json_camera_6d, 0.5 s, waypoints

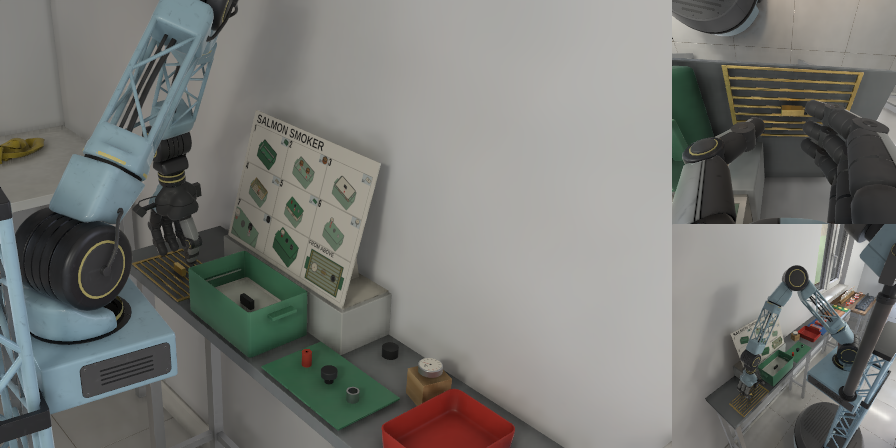R -360 58 1893, 2 87 50, -63 -38 68, 52, tips 0 -39 176, 30 36 178, 0 37 178, -30 37 178. Camera 929, 3 -91 -42
{"arm": {"position": [-0.360, 0.058, 1.893], "rotation": [-0.777, 0.329, -0.537, -0.629, -0.377, 0.680], "gripper": 0.052, "thumb": [0.000, -0.039, 0.176], "index": [0.030, 0.036, 0.178], "middle": [0.000, 0.037, 0.178], "ring": [-0.030, 0.037, 0.178]}}

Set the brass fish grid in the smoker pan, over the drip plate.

{"arm": {"position": [-0.371, 0.076, 1.914], "rotation": [-0.777, 0.308, -0.548, -0.629, -0.362, 0.688], "gripper": 0.052, "thumb": [0.000, -0.039, 0.176], "index": [0.030, 0.036, 0.178], "middle": [0.000, 0.037, 0.178], "ring": [-0.030, 0.037, 0.178]}}
